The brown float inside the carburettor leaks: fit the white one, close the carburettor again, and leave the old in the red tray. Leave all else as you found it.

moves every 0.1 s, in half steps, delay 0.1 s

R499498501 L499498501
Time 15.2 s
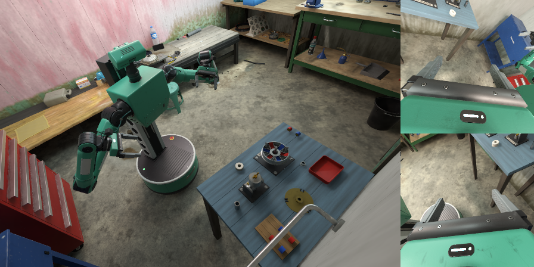C546 R400667405575559530535503406110e309712387 L486663509496551414409462482110e496707614

R499496501 L499496501
R499486501e500488500 L499488501e500490500
R499474501e500476500 L499474501e499476501
R497464503e499466501 L497462503e500466500
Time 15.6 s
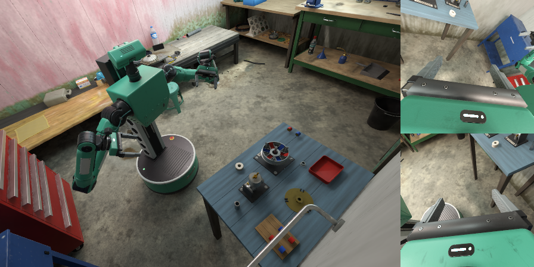C546 R400663405575559530535503406110e309709387 L486660508496551414409462482110e496704614

R497456503e499456499 L497456503e503460497
R499448501e498446493 L499448501e507452495
R500450500e500450494 L500450500e506454497
R499458501e501460499 L499458501e500462500
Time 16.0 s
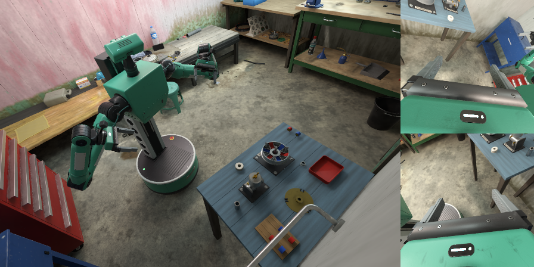C546 R400653405575559530535503406110e308699386 L486649509496551414409462482110e497694613

R499460501e500462500 L499460501e499462499
R497458503e500458500 L499458501e500462500
R499460501e500460500 L499460501e497462500
R499460501e500462500 L499460501e497462500
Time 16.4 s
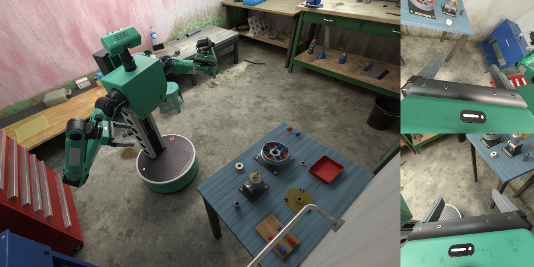C546 R400644405575559530535503406110e308690386 L486640508496551414409462482110e497685613

R499458501e500460500 L499458501e500460500
R497458503e500460500 L497458503e500462500
R499458501e500458500 L497458503e499462499
R499458501e500458500 L499458501e499460499
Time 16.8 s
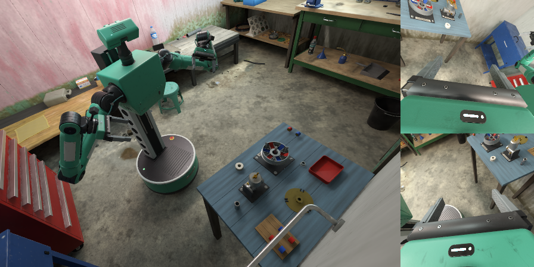C546 R400636405575559530535503406110e309683386 L486632509496551414409462482110e497678613

R499456501e500456500 L499458501e500458500
R499456501e500456500 L499456501e500458500
R497456503e500458500 L499456501e500458500
R499462504e500464503 L499462501e497464500
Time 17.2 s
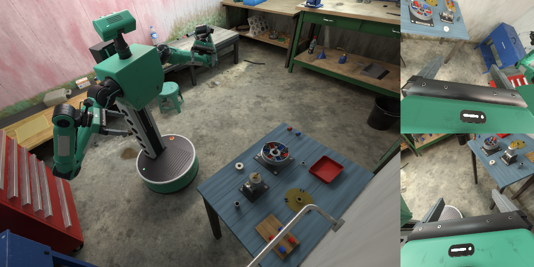C546 R400627405575559530535503406110e308674386 L486623508496551414409462482110e497668613

R500472503e502472507 L499472504e492472503
R499484501e500484506 L499484504e494484503
L499494501e500494500
R499496501
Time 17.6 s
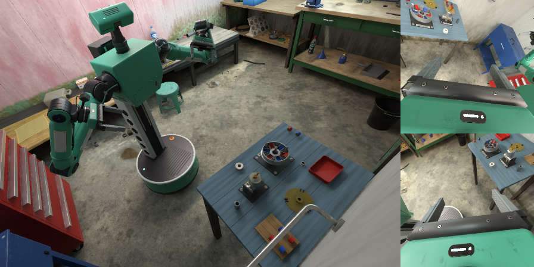C546 R400622405575559530535503406110e309668387 L486618509496551414409462482110e495662614

hold
hold
hold
B501500499
B506502497
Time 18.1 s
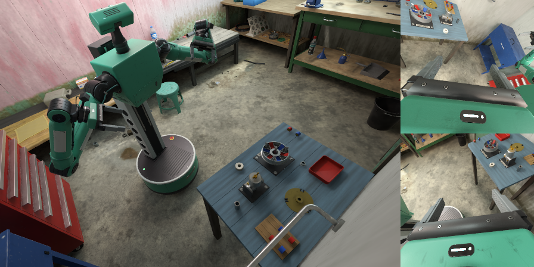C546 R400622405575559530535503406110e309667387 L486618508496551414409462482110e496662614

B515505493
B524507489
B533510484
B540512481
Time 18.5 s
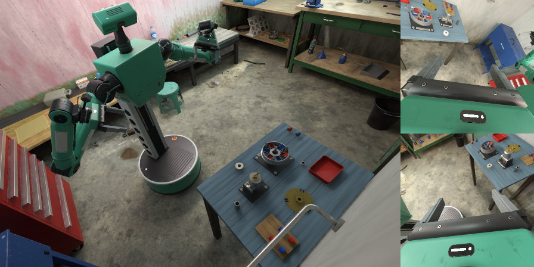C546 R405622401576559527531503405110e314667386 L495618502493551414409462485110e509662606

B547514478
B551514475
B556516473
B560517471
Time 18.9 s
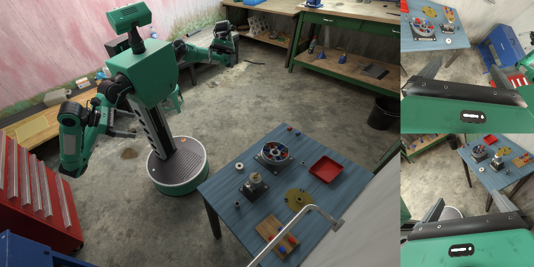C546 R418622391578559521524503403110e326667383 L516618485487551415408462492110e537662588

B563518469
B564518469
B565518469
B562517470
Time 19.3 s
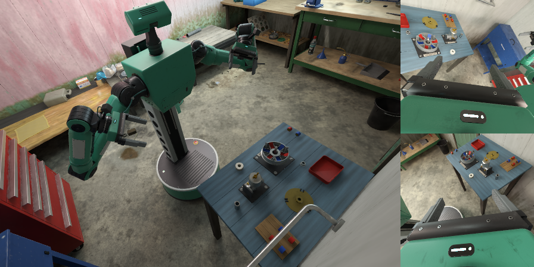C546 R434622378579560514515503401110e340667379 L540618462478551417407462501110e570662563

B559517471
B557517472
B552515475
B546513478
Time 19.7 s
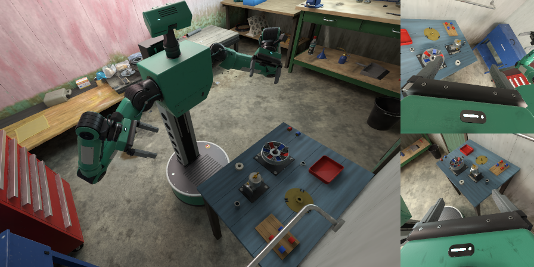C546 R446622365580560507506503400110e353667374 L558618440471551419408462509110e598662537

B538511482
B531509485
B524507488
B515505492
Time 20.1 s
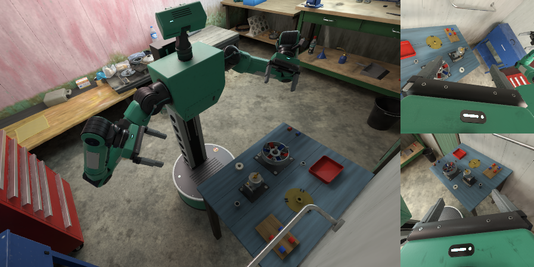C546 R452622357580559503501503400110e360668371 L568618426467551421408462513110e612662522

B506502497
L496496505
hold
hold
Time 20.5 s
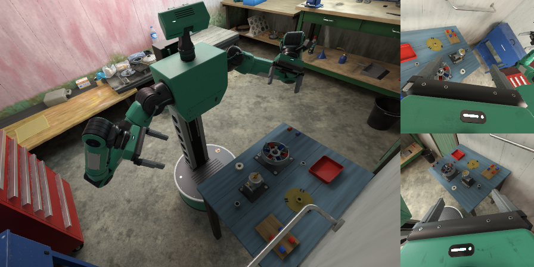C546 R452622357580559502501503400110e361667370 L568618425467551421408462514110e614662520

hold
hold
hold
hold
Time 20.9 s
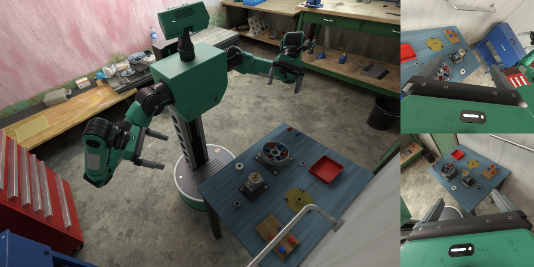C546 R453622356580559502501503400110e361667370 L569618424467551421408462513110e614662520

hold
hold
R509500495498498504500
R514500488496498505500
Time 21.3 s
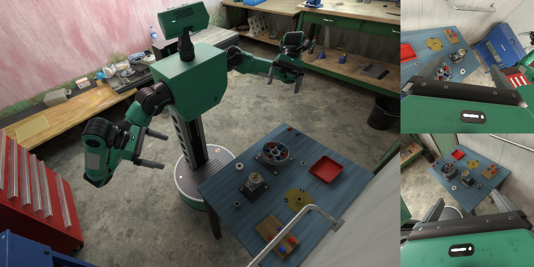C546 R453622356580560503501503400110e361667370 L569618424467551421408462513110e614662520

R510500491e507492488
Re523514486
R499498502500500500500e530522485
R504500500499498502460e529512482
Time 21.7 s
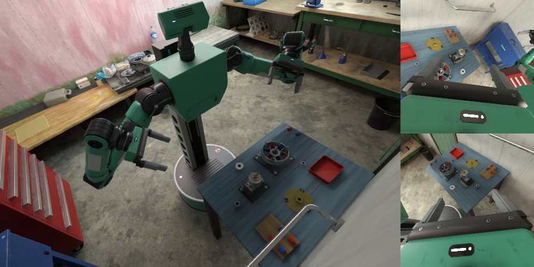C546 R455622354579561502502502400110e364667367 L569618424467551421408462513110e614662520

R528506486496496509460e508476475
R550514473492494514460e489436469
R563520474489492517467
R565522479489490517500
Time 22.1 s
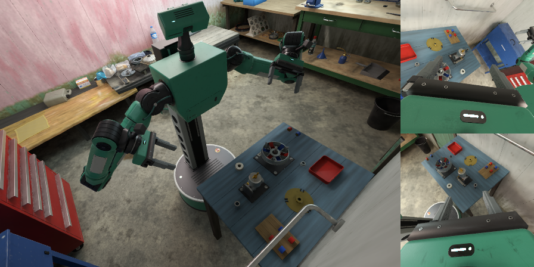C546 R465625349572569503506497400056e363656360 L569618424467551421408462513110e614662520

R563524485490490518500e504418460
R559528488491492516500e546468452
R560528492491492516500e577508446
R570532494490490518500e603522441
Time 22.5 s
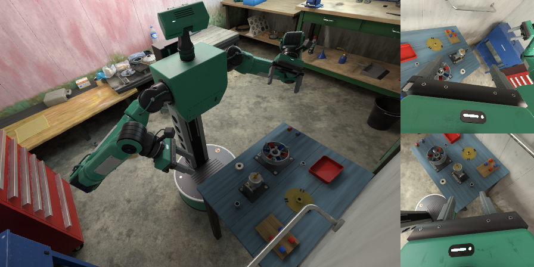C546 R476631346564577503513492401056e367646353 L569618425467551421408462513110e614662520

R581538499490488520500
R587544504489486521500
R586546506488486523500
R585546509490484524500e603490465
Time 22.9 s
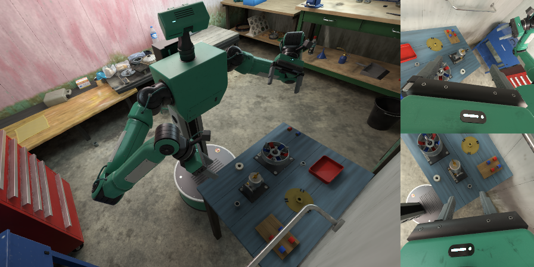C546 R497642345548588502526488404056e398651339 L569618424467551421408462513110e614662520

R583548513491484522500e590468471
R581550514491484522500e590470477
R577552517493484523500e594474483
R576556521494484524500e592476488
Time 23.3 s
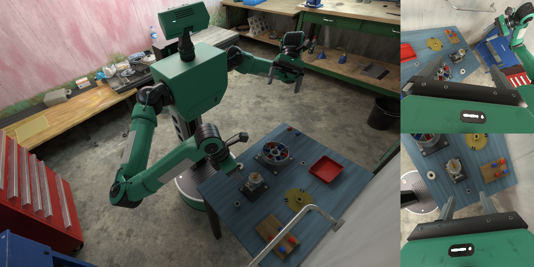C546 R514652348533594501538488408056e413646335 L569618425467551421408462513110e614662520

R572556526495484522500e589474494
R566558534495484522500e590476498
R558562542495484522500e591488506
R543558546496484520500e577486508
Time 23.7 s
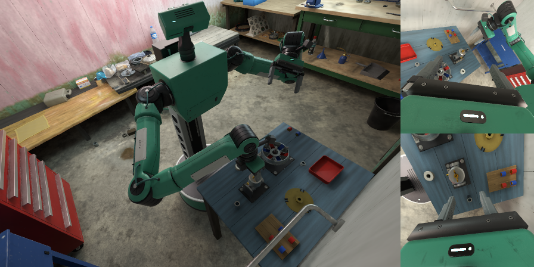C546 R531667355512599501553494415056e439640333 L569618425467551421408462513110e614662520

R526550546497486518500e562486508
R512540540498490514500e548494509
R500528530501494509500e524500506
R495514517500496504500e510494502
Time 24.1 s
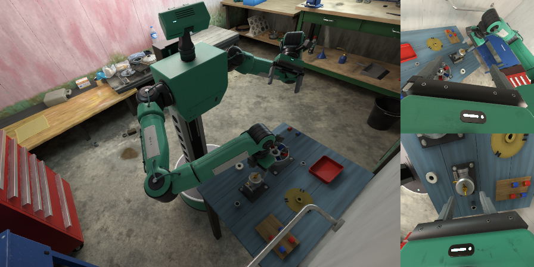C546 R536676363501600500560499420056e448638335 L569618425467551421408462513110e614662520

R495504507
hold
hold
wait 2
R496496500
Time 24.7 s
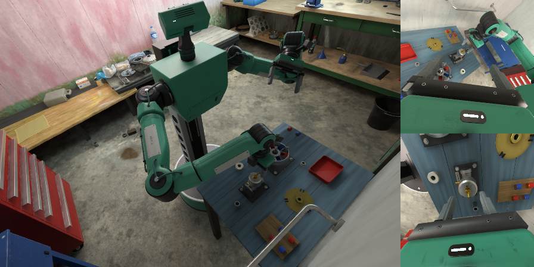C546 R535677365500600500561500421056e449637335 L569618425467551421408462513110e614662520

hold
hold
hold
R497504501
R496510498500502500497
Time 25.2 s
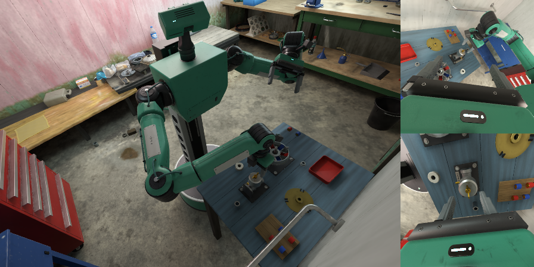C546 R535677365500600500561500421056e449637335 L569618425467551421408462513110e614662520

R496520498
R496528498500502500492
R496530498
R496530498500500500492
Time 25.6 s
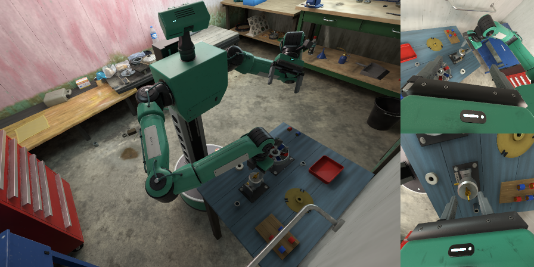C546 R535683364500600500559500420047e448640335 L569618425467551421408462513110e614662520

R498526499
R497520501500500500497
R497512501
R497506501
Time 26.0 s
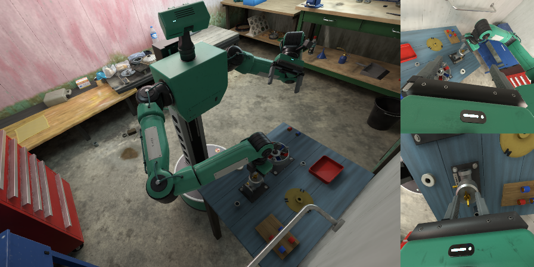C546 R535688364499600500560500420036e447643336 L569618425467551421408462513110e614662520

hold
hold
R497498501501500498464
hold
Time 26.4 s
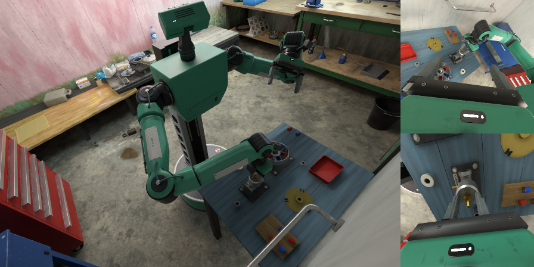C546 R535689364500600500560500420015e447643336 L569618425467551421408462513110e614662520

hold
hold
R497498501500494500500
R497498501500456500500
R497498501500416500500
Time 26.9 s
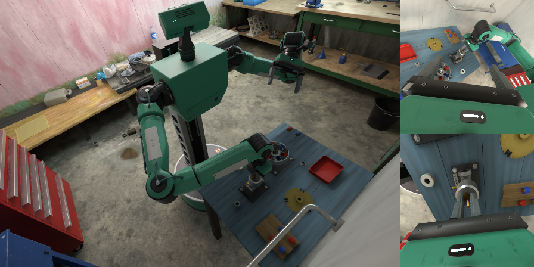C546 R535689364500600500565500424014e447642335 L569618425467551421408462513110e614662520

R497498501500400500500
R497498501500398500500
R497498501500396500500
R496498500500402500530
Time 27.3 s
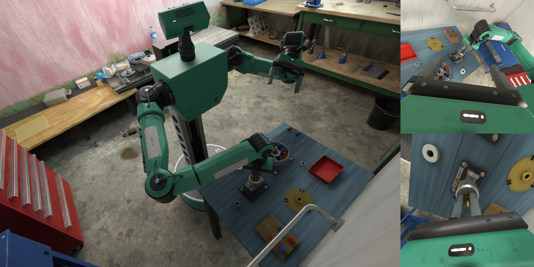C546 R535689364500600500599500490014e447639335 L569618425467551421408462513110e614662520

R496498500500442500500
R497498501500480500500
hold
R497498501
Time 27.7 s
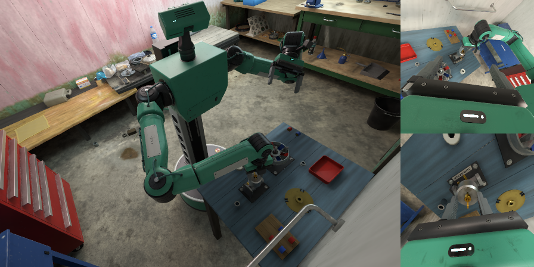C546 R535689364500600500596500527044e447638335 L569618425467551421408462513110e614662520

R490496509
R480494516
R471496518
R463496517500502500500
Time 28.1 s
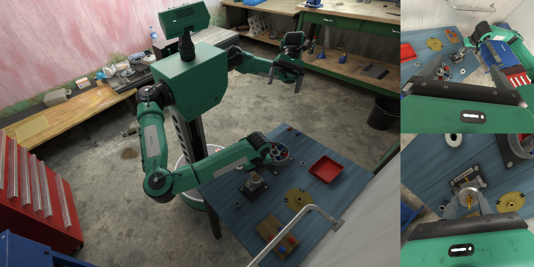C546 R533688366500600500596501527044e446638334 L569618425467551421408462513110e614662520

R461498510500508500500
R467498501500514500500
R473498487502518501500
R480498476502518501500
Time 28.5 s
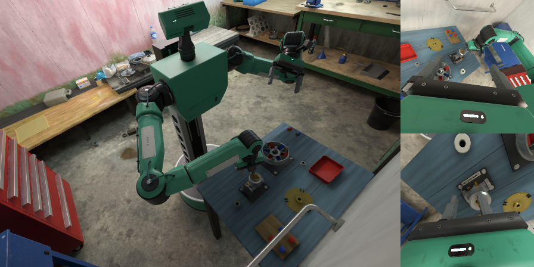C546 R526688368500600500598500521044e440638333 L569618425467551421408462514110e614662520

R487500469500518500500
R499498467498518499500
R511498468500516500500
R519498475500516500500
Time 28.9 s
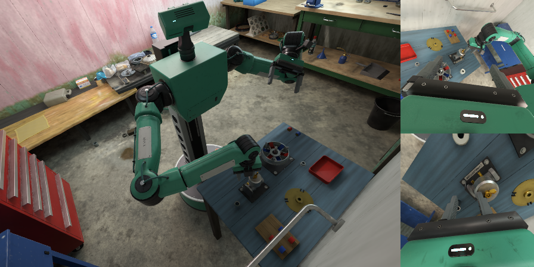C546 R524688361500600500600500506044e436638333 L569618425467551421408462513110e614662520

R524498488500518500500
R527498503498518499500
R526498515498518499500
R523498527500518500500
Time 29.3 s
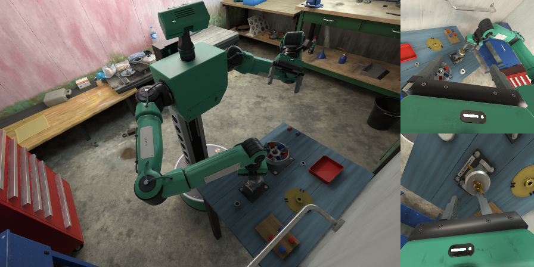C546 R529688359499600500600501494043e440638333 L569618425467551421408462513110e614662520

R517498537500516500500
R506498542501516498500
R495498543501516498500
R486498540500516500500
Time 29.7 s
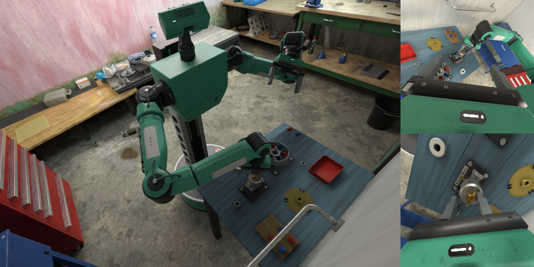C546 R533688367500600500598500479044e446640335 L569618425467551421408462513110e614662520

R478498528500518500500
R472498514500518500500
R469498502500516500500
R468498489500516500500
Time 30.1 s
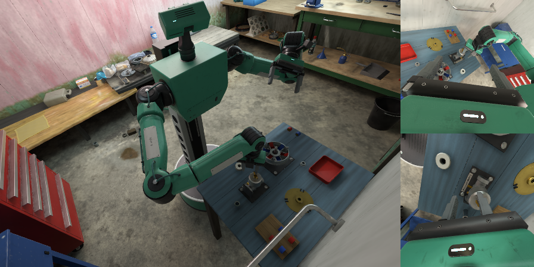C546 R529687372500600500594500466044e443641334 L569618425467551421408462513110e614662520

R473498478502516501500
R480500470502518501500
R492500468500518500500
R502498470500516500500
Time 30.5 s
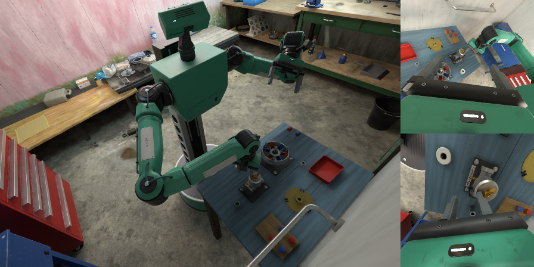C546 R524687368500600501590500456044e438641333 L569618425467551421408462514110e614662520

R503498482500510500500
hold
hold
hold
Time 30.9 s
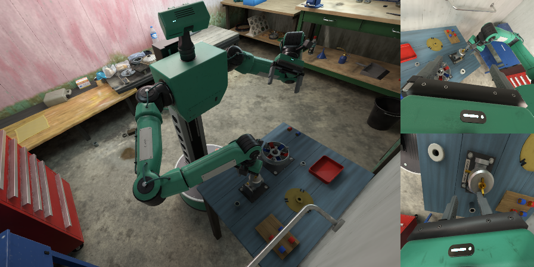C546 R524688363500600501586501449043e437641333 L569618425467551421408462513110e614662520

R513498495498506499500
R529498493498512499500
R537498505500514500500
R538498518500514500500
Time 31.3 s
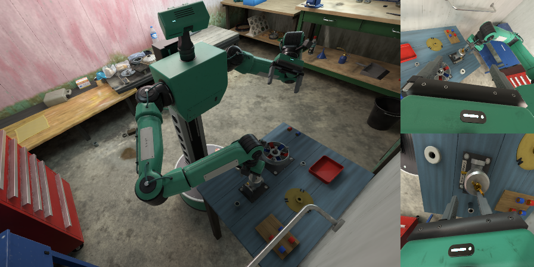C546 R529688362500600500583500444043e442641334 L569618425467551421408462513110e614662520

R531496535500514500500
R520496545500512500500
R503498545501512498500
R485500535501514498500
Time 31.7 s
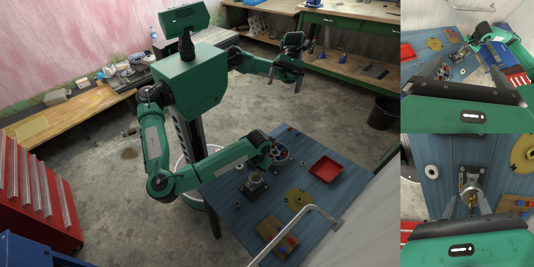C546 R535687369499600500577501437044e449641336 L569618425467551421408462513110e614662520

R469498522500514500500
R460498507500512500500
R460498487500514500500
R465498475500514500500
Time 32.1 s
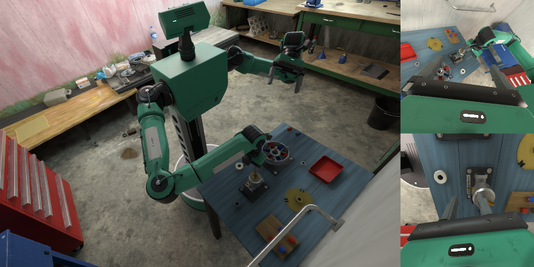C546 R529687373500600500570500428044e444643335 L569618425467551421408462514110e614662520

R478498465500514500500
R494498463500514500500
R512498470500514500500
R527498481500514500500
